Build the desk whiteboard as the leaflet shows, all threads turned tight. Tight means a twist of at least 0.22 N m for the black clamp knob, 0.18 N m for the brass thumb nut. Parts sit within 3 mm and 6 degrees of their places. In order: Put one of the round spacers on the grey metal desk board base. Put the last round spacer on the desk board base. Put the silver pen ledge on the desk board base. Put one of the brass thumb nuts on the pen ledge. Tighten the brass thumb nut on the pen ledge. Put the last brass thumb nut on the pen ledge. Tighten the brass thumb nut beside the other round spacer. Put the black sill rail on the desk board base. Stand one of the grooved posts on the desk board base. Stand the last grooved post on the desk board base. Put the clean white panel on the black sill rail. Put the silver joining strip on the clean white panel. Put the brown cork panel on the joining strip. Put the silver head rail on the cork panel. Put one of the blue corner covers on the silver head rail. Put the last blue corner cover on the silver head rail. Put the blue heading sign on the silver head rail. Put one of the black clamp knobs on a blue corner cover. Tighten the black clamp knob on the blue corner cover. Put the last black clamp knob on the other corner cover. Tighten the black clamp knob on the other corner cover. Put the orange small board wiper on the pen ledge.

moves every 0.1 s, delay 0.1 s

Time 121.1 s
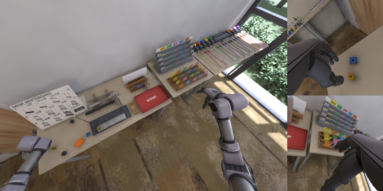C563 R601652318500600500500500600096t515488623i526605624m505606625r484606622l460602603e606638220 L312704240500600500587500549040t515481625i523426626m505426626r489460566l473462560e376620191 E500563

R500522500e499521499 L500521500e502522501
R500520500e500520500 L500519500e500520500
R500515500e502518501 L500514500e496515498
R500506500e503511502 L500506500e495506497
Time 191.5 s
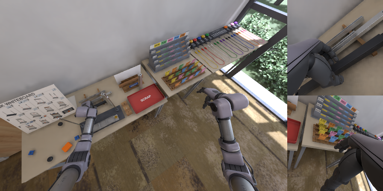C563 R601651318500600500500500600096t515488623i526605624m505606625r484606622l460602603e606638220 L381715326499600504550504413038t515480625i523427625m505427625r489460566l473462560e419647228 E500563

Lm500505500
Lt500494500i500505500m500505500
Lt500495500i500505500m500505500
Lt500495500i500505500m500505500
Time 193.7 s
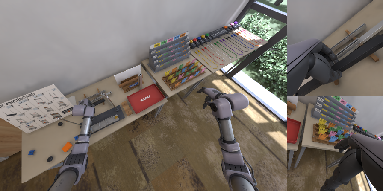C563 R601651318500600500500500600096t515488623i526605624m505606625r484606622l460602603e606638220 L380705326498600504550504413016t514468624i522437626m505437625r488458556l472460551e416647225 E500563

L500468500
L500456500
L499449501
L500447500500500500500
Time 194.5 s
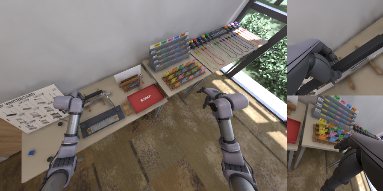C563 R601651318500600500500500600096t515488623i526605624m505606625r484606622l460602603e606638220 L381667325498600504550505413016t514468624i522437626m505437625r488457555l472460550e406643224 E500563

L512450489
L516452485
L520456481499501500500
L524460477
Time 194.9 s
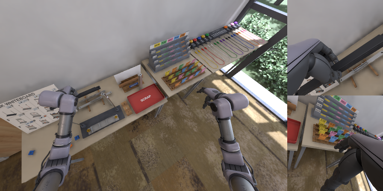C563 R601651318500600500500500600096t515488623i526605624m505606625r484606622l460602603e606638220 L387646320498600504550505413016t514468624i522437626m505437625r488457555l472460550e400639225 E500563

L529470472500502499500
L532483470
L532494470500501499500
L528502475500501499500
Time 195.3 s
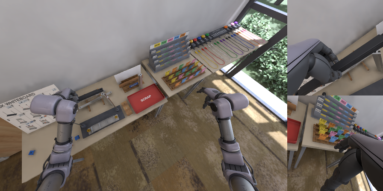C563 R601651318500600500500500600096t515488623i526605624m505606625r484606622l460602603e606638221 L399634307498600505548505412016t514468624i522437626m505437625r488457555l472460550e402641223 E500563

L517508484
L508511493
L502507498500501500500
hold
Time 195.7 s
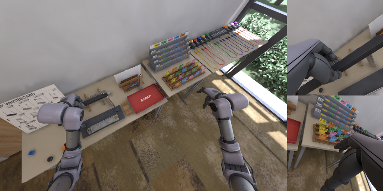C563 R601651318500600500500500600096t515488623i526605624m505606625r484606622l460602603e606638221 L406638301499600505547505412016t514468624i522437626m505437625r488457555l472460550e412647219 E500563

L500500500
hold
hold
L499502500
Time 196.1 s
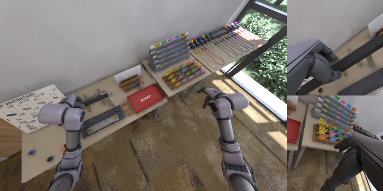C563 R601651318500600500500500600096t515488623i526605624m505606625r484606622l460602603e606638220 L406638301499600505547505412016t514468624i522437626m505437625r488457555l472460550e412647218 E500563

L499504500
L500506500499500500500
L500507501
L500506501
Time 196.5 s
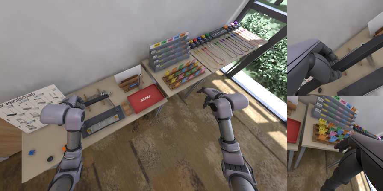C563 R601651318500600500500500600096t515488623i526605624m505606625r484606622l460602603e606638220 L406640301499600505547505412016t514468624i522437626m505437625r488457555l472460550e412648217 E500563

L499505500
hold
hold
hold
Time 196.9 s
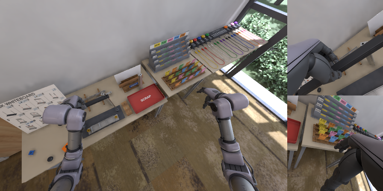C563 R601651318500600500500500600096t515488623i526605624m505606625r484606622l460602603e606638220 L406642301499600505547505412016t514468624i522437626m505437625r488457555l472460550e412648216 E500563

L500502500t505473489i499516494
L500505500
L500507500
L500506500
L500503500
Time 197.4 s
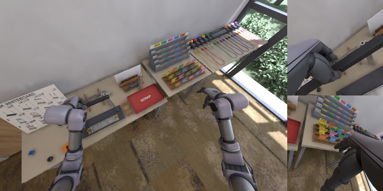C563 R601651318500600500500500600096t515488623i526605624m505606625r484606622l460602603e606638220 L406644301499600504547504412016t515468624i522437626m505437625r488457555l472460550e413648214 E500563

hold
hold
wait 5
L500500501
hold
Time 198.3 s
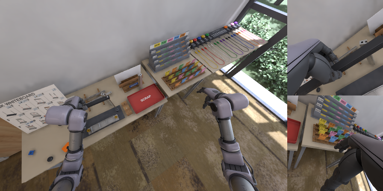C563 R601651318500600500500500600096t515488623i526605624m505606625r484606622l460602603e606638220 L406645301499600504547505412016t515468624i522437626m505437625r488457555l472460550e413649214 E500563

hold
hold
hold
L500505500
L500510500500501500500
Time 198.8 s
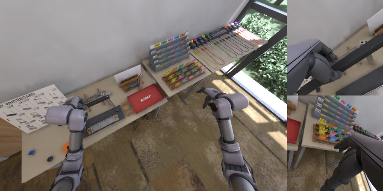C563 R601651318500600500500500600096t515488623i526605624m505606625r484606622l460602603e606638220 L406645302499600505547505412016t515468624i522437625m505437625r488457555l472460550e413649214 E500563

L500515500
L499518500
L500519500
L500518500
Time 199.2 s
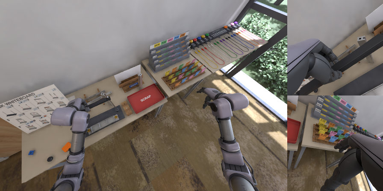C563 R601651318500600500500500600096t515488623i526605624m505606625r484606622l460602603e606638220 L406652301499600504546504411016t515468624i522437625m505437625r488457555l472460550e414650210 E500563

L500515500
L500512499
L500506500
L500502500
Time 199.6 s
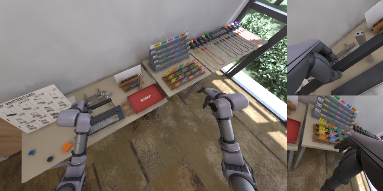C563 R601651318500600500500500600096t515488623i526605624m505606625r484606622l460602603e606638220 L406659301499600504546504411016t515468624i522437625m505437625r488457555l472460550e417651206 E500563

hold
hold
hold
L499505500
L499511500
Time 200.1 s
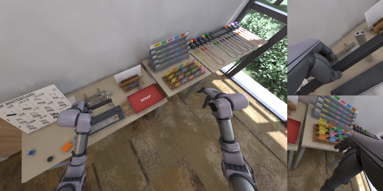C563 R601651318500600500500500600096t515488623i526605624m505606625r484606622l460602603e606638220 L406659301499600504546505411016t515468624i522437625m505437625r488457555l472460550e417651206 E500563

L500515500
L500517500
L500519500
L500519500
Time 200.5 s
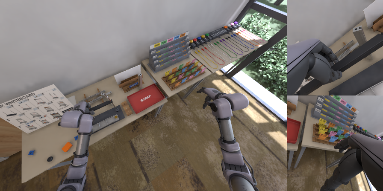C563 R601651318500600500500500600096t515488623i526605624m505606625r484606622l460602603e606638220 L406665301499600504546504411016t515468624i522437625m505437625r488457555l472460550e418651203 E500563

L500519500
L500519500
L500518500
L500518500t503473489
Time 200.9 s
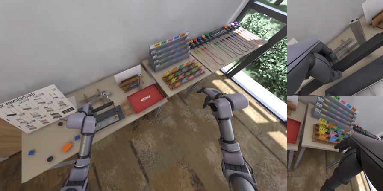C563 R601651318500600500500500600096t515488623i526605624m505606625r484606622l460602603e606638220 L406674301499600504546504411016t515468624i522437625m505437625r488457555l472460550e421652200 E500563

L500516500
L500513499
hold
L500502500
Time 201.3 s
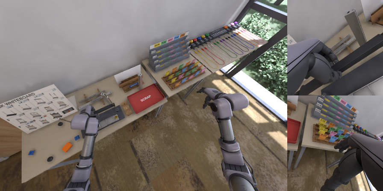C563 R601651318500600500500500600096t515488623i526605624m505606625r484606622l460602603e606638220 L406681301499600504546504411016t515468624i522437625m505437625r488457555l472460550e423653198 E500563

hold
hold
hold
L500504500
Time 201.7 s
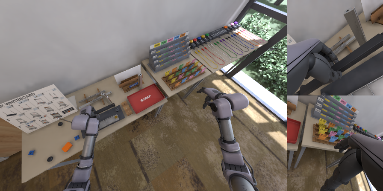C563 R601651318500600500500500600096t515488623i526605624m505606625r484606622l460602603e606638220 L406682301499600504546505411016t515468624i522437625m505437625r488457555l472460550e424653198 E500563

L500510500
L500516500
L499518500
L500518500
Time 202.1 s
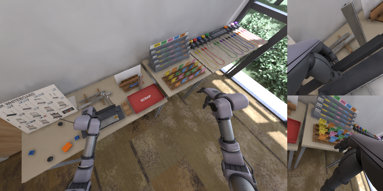C563 R601651318500600500500500600096t515488623i526605624m505606625r484606622l460602603e606638220 L406687301499600504546504411016t515468624i522437625m505437625r488457555l472460550e425653197 E500563

L500518500
L499519500
L500519500
L500518500
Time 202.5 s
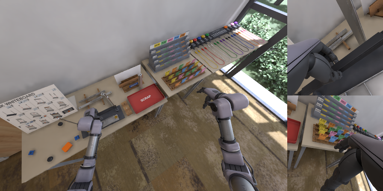C563 R601651318500600500500500600096t515488623i526605624m505606625r484606622l460602603e606638220 L406695301499600504546505411016t515469624i522437625m505437625r488457555l472460550e427653197 E500563

L500518500
L500515500
L500512500
L500507500
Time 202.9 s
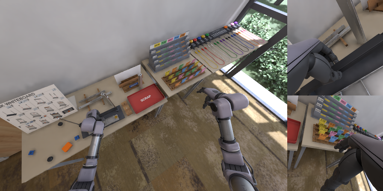C563 R601651318500600500500500600096t515488623i526605624m505606625r484606622l460602603e606638220 L406703301499600504546504411016t515469624i522437625m505437625r488457555l472460550e429654197 E500563

hold
hold
hold
L500503500
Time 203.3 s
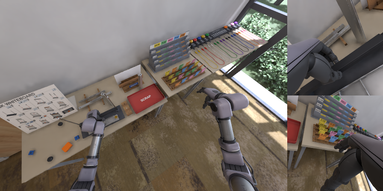C563 R601651318500600500500500600096t515488623i526605624m505606625r484606622l460602603e606638220 L406704301499600505546505411016t515469624i522437625m505438625r488457555l472460550e429654197 E500563

L500506500
L500508500
L500508500
L500508500
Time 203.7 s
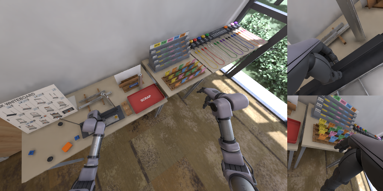C563 R601651318500600500500500600096t515488623i526605624m505606625r484606622l460602603e606638220 L406707301499600504546504411016t515469624i522437625m505437625r488457555l472460550e429654197 E500563

L500506501
hold
L499501500
hold
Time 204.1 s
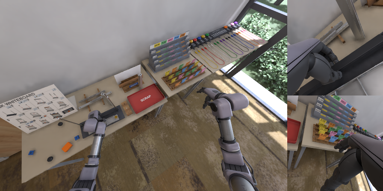C563 R601651318500600500500500600096t515488623i526605624m505606625r484606622l460602603e606638220 L406709302499600505546505411016t515469624i522438625m505438625r488457555l472460550e430654197 E500563

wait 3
Lt502480494i499510497m500509496
Lt501494499i500503499m500503499
Lt500501500i500499500m500499500
hold
Li500499500m500499500
Lt500500499m500499500
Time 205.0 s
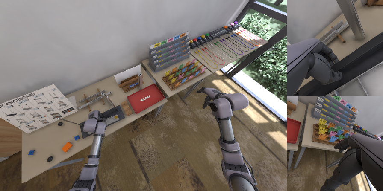C563 R601651318500600500500500600096t515488623i526605624m505606625r484606622l460602603e606638220 L405709301499600504546505411020t515471625i522436625m505436625r488457555l472460550e430654197 E500563

Lt500503500i500497500m500497500
Lt500508500i501493500m500493500r500502503l500501503
Li501493500r500503506l500501504
Lt500504500i500497500m500497500r500502507l500501504
Lr500502506l500501505
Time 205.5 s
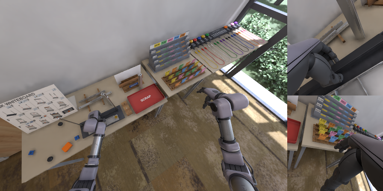C563 R601651318500600500500500600096t515488623i526605624m505606625r484606622l460602603e606638220 L406709301499600504546505411034t515478625i523429625m505429626r488459559l472461554e430654197 E500563

Lr500501505
L500498500t500499500l500501504
L500491500
L500483500500501499500t500501500i500498500m500498500
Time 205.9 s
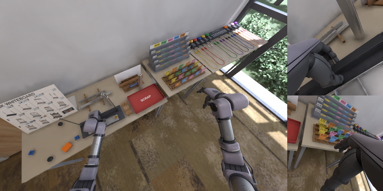C563 R601651318500600500500500600096t515488623i526605624m505606625r484606622l460602603e606638220 L406709301499600505546505411034t515478624i523429625m505429626r489460565l473462558e430654197 E500563

L500475500501502498500t500502500i500497500m500497500
L499470500501503497500
L499475500501503496500
L499480502502504495500
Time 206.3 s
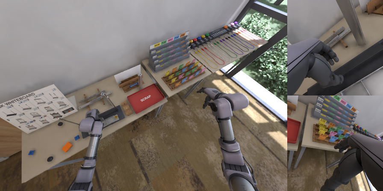C563 R601651318500600500500500600096t515488623i526605624m505606625r484606622l460602603e606638220 L406699301501600506544504410037t515479625i523427626m505427626r489460566l473462559e426653196 E500563

L500476507502506493500
L500471513503508490500
L500472522503510487500
L501475528503511486500
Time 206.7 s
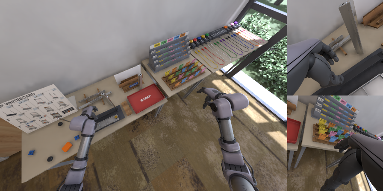C563 R601651318500600500500500600096t515488623i526605624m505606625r484606622l460602603e606638220 L406688304512599508536503407038t515479625i523426626m505426626r489460566l473462559e414650196 E500563

L501477530503511486500
L501478530503511485500
L500480527502511485500
L501481527501511485500
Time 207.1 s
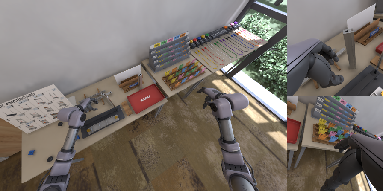C563 R601651318500600500500500600096t515488623i526605624m505606625r484606622l460602603e606638220 L407678317535593508520501402038t515479625i523426626m505426626r489460566l473462559e400643207 E500563

L501481526500511485500
L501483525500511485500
L500484524500510485500
L501484524500510486500
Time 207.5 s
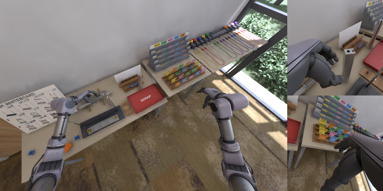C563 R601651318500600500500500600096t515488623i526605624m505606625r484606622l460602603e606638220 L409669328556583501503499400038t515479625i523426626m505426626r489460566l473462559e395636222 E500563

L501486520500509488500
L502489515500507491500
L501495507500504495500
L500499502
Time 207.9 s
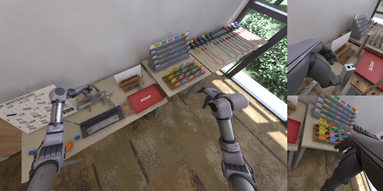C563 R601651318500600500500500600096t515488623i526605624m505606625r484606622l460602603e606638220 L410663336569572493489500401038t515479625i523426626m505426626r489460566l473462559e396631238 E500563

hold
hold
L504504500
L509509499
